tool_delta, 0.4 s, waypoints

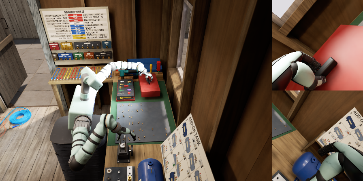R -84 999 834, 0 100 0, 100 0 6, 81, tips 13 -10 103, 18 89 104, 3 90 105. L 107 1233 1797, 0 100 0, -100 0 -5, 11, tips 14 -27 104, 20 -51 106, 5 -50 105. Base. Camera 1359, -1 60 80, 100 2 0

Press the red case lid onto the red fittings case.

R499499500500500500500t500500500i500500500 L500561440500500500489t503478491i498511496m500510495 B500500500
